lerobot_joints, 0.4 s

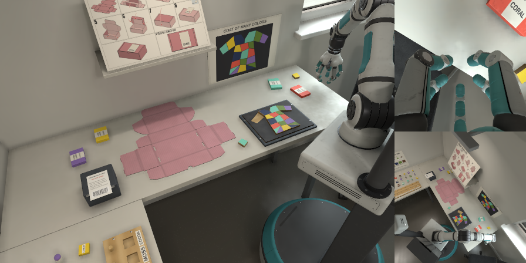R joints 54 36 96 0 48 -16, 392 -457 854, 0 0 -100, 78 -62 0, 50, tips 0 -33 146, 31 -10 146, 19 26 146, -19 26 146, -30 -10 146. Torso joints 619. Base. Camera -79 873 1688, 55 -48 -68, -69 -72 -6
{"j1.pos": 54.1, "j2.pos": 35.9, "j3.pos": 96.3, "j4.pos": 0.2, "j5.pos": 47.9, "j6.pos": -15.9, "grip.pos": 31, "thumb_x.pos": 0.0, "thumb_y.pos": -33.1, "thumb_z.pos": 146.2, "index_x.pos": 31.1, "index_y.pos": -10.1, "index_z.pos": 145.7, "middle_x.pos": 19.3, "middle_y.pos": 26.4, "middle_z.pos": 145.9, "ring_x.pos": -19.2, "ring_y.pos": 26.4, "ring_z.pos": 145.9, "little_x.pos": -30.4, "little_y.pos": -10.0, "little_z.pos": 145.9, "t1.pos": 618.6, "forward.pos": 0.0, "left.pos": 0.0, "turn_left.pos": 0.0}

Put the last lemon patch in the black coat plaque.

{"j1.pos": 47.0, "j2.pos": 43.2, "j3.pos": 83.3, "j4.pos": 0.3, "j5.pos": 53.2, "j6.pos": -3.0, "grip.pos": 29, "thumb_x.pos": 0.0, "thumb_y.pos": -30.2, "thumb_z.pos": 145.2, "index_x.pos": 27.8, "index_y.pos": -9.3, "index_z.pos": 145.2, "middle_x.pos": 17.3, "middle_y.pos": 23.5, "middle_z.pos": 145.1, "ring_x.pos": -17.0, "ring_y.pos": 23.4, "ring_z.pos": 145.0, "little_x.pos": -25.9, "little_y.pos": -8.8, "little_z.pos": 145.3, "t1.pos": 618.6, "forward.pos": 0.0, "left.pos": 0.1, "turn_left.pos": 0.0}
